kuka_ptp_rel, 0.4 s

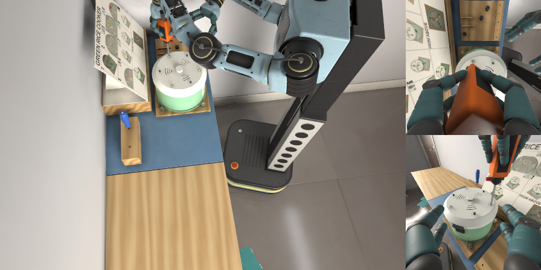R joints -9 7 14 115 75 -85 20, 426 -144 1029, 35 86 -38, 92 -38 0, 100, tips 19 -58 131, 19 59 131, -19 58 131, -19 -58 131. L joints 76 -9 -62 48 61 -102 70, 536 -54 1102, -2 0 -100, -95 -32 2, 18, tips 19 18 129, 19 -17 129, -19 -16 129, -19 18 129. Torso joints 836. Base. Camera 242 768 1971, 7 -42 -90, -98 -19 2

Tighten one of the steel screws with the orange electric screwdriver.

R: PTP_REL {A1 -0.07, A2 -0.01, A3 0.01, A4 0.08, A5 0.01, A6 0.00, A7 -0.01}
R: GRIP(100.4)
L: PTP_REL {A1 0.86, A2 0.32, A3 0.71, A4 1.28, A5 0.44, A6 -1.56, A7 0.73}
L: GRIP(3.2)
L: SET_index({index_x 1.0, index_y -0.9, index_z -0.1})
L: SET_middle({middle_x 1.0, middle_y 0.0, middle_z 0.0})
